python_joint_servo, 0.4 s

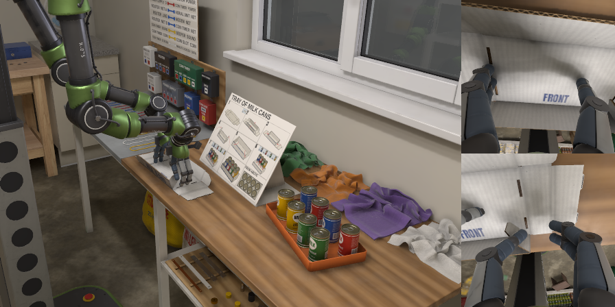R joints 1 -4 82 38 -78 87, 420 -169 847, -1 -5 -100, -10 -99 5, 35, tips 0 -27 146, 12 26 147, -12 26 147. L joints -20 14 54 44 -63 85, 475 1 816, 1 0 -100, -10 -100 0, 126, tips 0 73 146, 12 -76 146, -12 -75 146. Torso joints 816. Base. Camera -440 -1438 1638, 59 69 -41, 76 -65 1
right.servo_j([0.020, -0.076, 1.436, 0.660, -1.353, 1.512])
right.gripper.move(0.035)
right.move_thumb(0.000, -0.027, 0.146)
right.move_index(0.012, 0.026, 0.147)
right.move_middle(-0.012, 0.026, 0.147)
left.servo_j([-0.355, 0.239, 0.941, 0.771, -1.106, 1.490])
left.gripper.move(0.126)
left.move_thumb(0.000, 0.073, 0.146)
left.move_index(0.012, -0.076, 0.146)
left.move_middle(-0.012, -0.075, 0.146)
torso.move(0.816)
base.move(0.000, 0.000, 0.000)

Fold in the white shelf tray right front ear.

right.servo_j([0.040, -0.029, 1.466, 0.651, -1.391, 1.594])
right.gripper.move(0.036)
right.move_thumb(0.000, -0.028, 0.145)
left.servo_j([-0.361, 0.261, 0.858, 0.770, -1.069, 1.460])
left.gripper.move(0.117)
left.move_thumb(0.000, 0.058, 0.151)
left.move_index(0.012, -0.064, 0.150)
left.move_middle(-0.012, -0.053, 0.153)
torso.move(0.815)
